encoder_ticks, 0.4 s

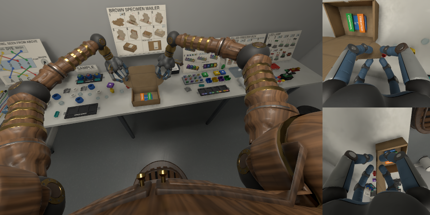R joints 33 91 -97 80 100 -72 -75, 806 -114 189, 3 23 -97, -50 85 18, 31, tips 0 -26 177, 25 0 176, 0 25 177, -25 0 176. L joints 36 80 -82 74 90 -88 -8, 817 192 189, -3 -24 -97, -72 67 -15, 36, tips 0 28 179, 27 0 179, 0 -27 178, -28 0 178. Torso joints 385. Base. Head -8 56. Camera 111 -10 767, 56 -8 -83, -14 -99 0
2424,3080,948,2958,3182,1225,1199,31,0,-26,177,25,0,176,0,25,177,-25,0,176,2463,2958,1119,2887,3073,1051,1963,36,0,28,179,27,0,179,0,-27,178,-28,0,178,385,0,0,2048,1958,2680

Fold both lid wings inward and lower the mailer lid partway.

2424,3080,948,2958,3182,1225,1199,23,0,-22,179,21,0,179,0,20,179,-21,0,179,2463,2958,1119,2887,3073,1050,1963,26,0,22,179,21,0,179,0,-22,179,-23,0,179,385,0,0,2048,1958,2680
